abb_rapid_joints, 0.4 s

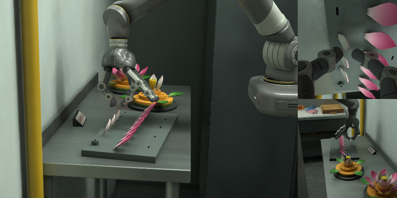R joints -36 37 -36 92 14 73 160, 631 144 109, -2 15 -99, -98 21 5, 14, tips 0 -19 176, 30 121 160, 0 17 178, -30 125 157. Torso joints 728. Base. Camera 497 1747 527, 2 -97 -25, -100 -3 2
MoveAbsJ [-36.1,37.0,-36.3,92.1,13.8,72.6,160.2], vmax, fine, tool0;
g_MoveTo 13.6;
Set_thumb [0.0,-19.5,176.1];
Set_index [30.3,120.8,160.4];
Set_middle [0.0,17.4,178.0];
Set_ring [-30.3,124.6,157.1];
Set_torso [727.8];
Set_base [0.0,0.0,0.0];

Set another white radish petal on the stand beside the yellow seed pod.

MoveAbsJ [-36.0,38.7,-35.5,93.2,16.3,69.5,160.1], vmax, fine, tool0;
g_MoveTo 3.4;
Set_thumb [0.0,-13.5,176.1];
Set_index [30.3,124.8,156.4];
Set_middle [0.0,12.4,178.0];
Set_ring [-30.3,125.4,156.8];
